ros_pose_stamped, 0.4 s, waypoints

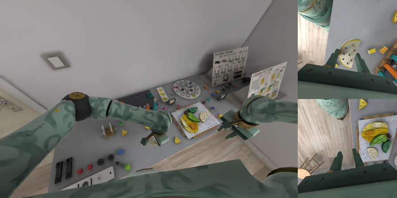R 243 -401 192, 0 0 -100, 93 36 0, 32. L 287 -81 107, 0 1 -100, 94 33 0, 49. Base. Head -8 50. Camera 113 -12 668, 64 -9 -77, -14 -99 0
right_pose: {position: {x: 0.2431, y: -0.4009, z: 0.1919}, orientation: {x: 0.566, y: 0.825, z: 0.000, w: 0.000}}
right_gripper: {position: 0.0317}
left_pose: {position: {x: 0.2872, y: -0.0812, z: 0.1072}, orientation: {x: -0.577, y: -0.817, z: -0.003, w: 0.002}}
left_gripper: {position: 0.0491}
base: {forward: 0.0000, left: 0.0000, turn_left: 0.000}
head: {pan: -0.141, tilt: 0.874}

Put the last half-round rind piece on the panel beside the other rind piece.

right_pose: {position: {x: 0.2432, y: -0.4004, z: 0.1922}, orientation: {x: 0.566, y: 0.825, z: 0.000, w: 0.001}}
left_pose: {position: {x: 0.2863, y: -0.0854, z: 0.1029}, orientation: {x: -0.576, y: -0.817, z: 0.000, w: 0.000}}
left_gripper: {position: 0.0371}
base: {forward: -0.0001, left: 0.0002, turn_left: 0.000}
